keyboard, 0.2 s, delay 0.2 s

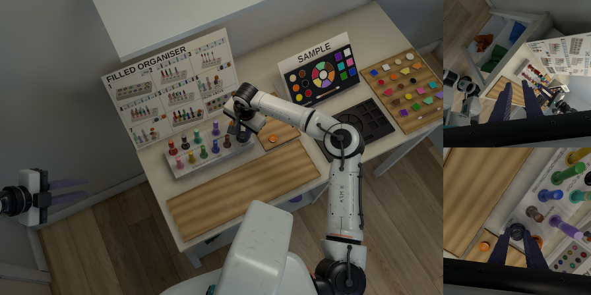R 62 1216 550, 0 100 1, -81 0 59, 29. L -383 1022 306, 52 76 39, 8 -50 86, 23. Base. Camera 1284, -1 92 38, 100 1 0

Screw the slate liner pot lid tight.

R> e21 x29
